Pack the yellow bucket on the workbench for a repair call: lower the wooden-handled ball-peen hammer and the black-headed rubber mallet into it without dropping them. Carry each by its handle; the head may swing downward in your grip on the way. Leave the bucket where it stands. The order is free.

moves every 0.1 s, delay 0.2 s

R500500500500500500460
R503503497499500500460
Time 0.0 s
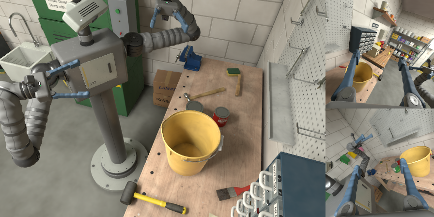C548 R427634409590507544538540416124e354710368 L507607455509507401402481489124e545665553

R508508491499500501460
R517517482497500504460
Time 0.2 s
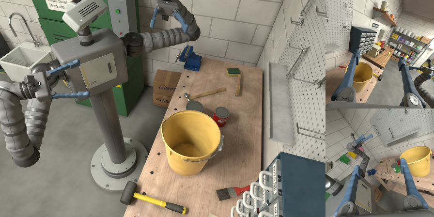C548 R427634409590507544538539416124e354710368 L507607455509507401402481489124e545665553

R525526473494500506475
R531533467491500509500
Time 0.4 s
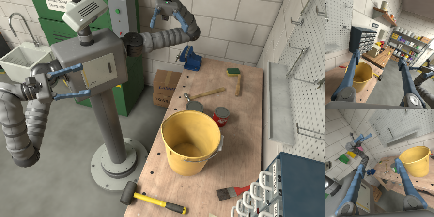C548 R429635407590508544538539416084e353711368 L507607455509507401402481489124e545665553

R534537463489500511500e492488495
R536538460487502513500e494480491
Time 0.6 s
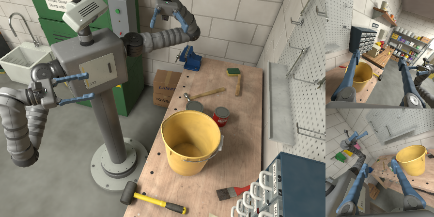C548 R434640403589513544536537414073e352711368 L507607455509507401402481489124e545665553

R537539459486504515500e496475488
R536539459486507516500e498470486
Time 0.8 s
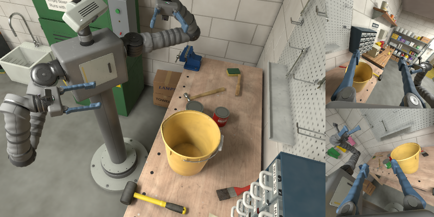C548 R440647396588522543535533412073e350710368 L507607455509507401402481489124e545665553

R535538460486509517500
R534536461486510517500
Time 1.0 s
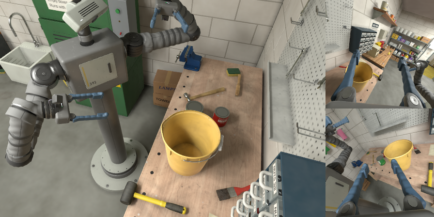C548 R447654389586534538530528409073e350706366 L507607455510507401402481489124e545665553

R534534461487510517500
R534534461488511518500
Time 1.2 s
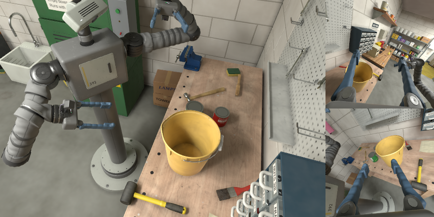C548 R454661382584545531523522405073e350700363 L507607455510507401402481489124e545665553

R534534460490511518500
R535535460491512518500e531473491
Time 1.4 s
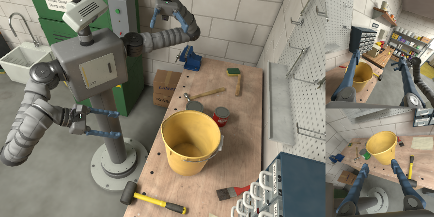C548 R460667376580556522515517403073e352694361 L507607455510507401402481489124e545665553

R535536459492512519500e537475493
R536538460493512518500
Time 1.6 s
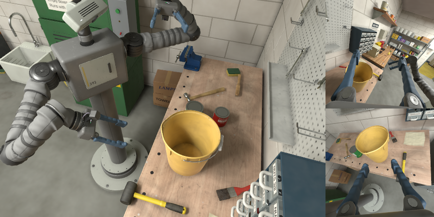C548 R467673369574566514508512401073e356689359 L507607455510507401402481489124e545665553

R536539461495511518500
R536542463496511516500
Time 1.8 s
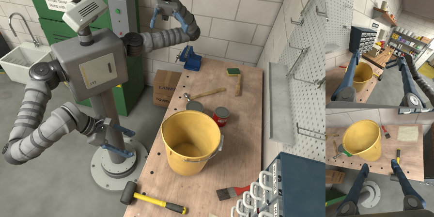C548 R473680362567574505500508400073e362685358 L507607455510507401402481489124e545665553

R535543465497511514500
R535545467498511511500
